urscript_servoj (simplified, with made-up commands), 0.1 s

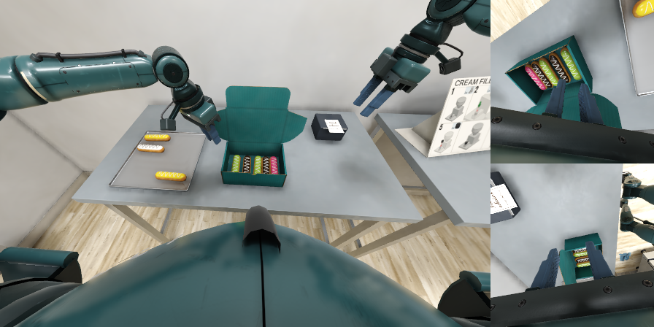R joints 114 49 -107 77 117 -88 -64, 530 -285 283, 1 24 -97, -100 0 -1, 42. L joints 100 44 -99 105 98 -71 22, 473 127 196, 11 -24 -96, 62 77 -12, 22. Torso joints 449. Base. Head 4 50. Camera 106 5 523, 64 4 -77, 7 -100 0
right: servoj([1.9837, 0.8544, -1.8701, 1.3433, 2.0449, -1.5338, -1.1103])
right: rq_move(158)
left: servoj([1.7432, 0.7630, -1.7199, 1.8346, 1.7041, -1.2380, 0.3910])
left: rq_move(205)
set_torso([0.449])
set_base([0.000, 0.000, 0.0000])
set_head([0.0695, 0.8738])

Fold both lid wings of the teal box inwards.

right: servoj([1.9067, 0.8018, -1.8277, 1.2826, 2.0934, -1.4700, -1.1231])
right: rq_move(203)
left: servoj([1.7165, 0.8644, -1.6346, 1.7357, 1.8161, -1.2613, -0.0783])
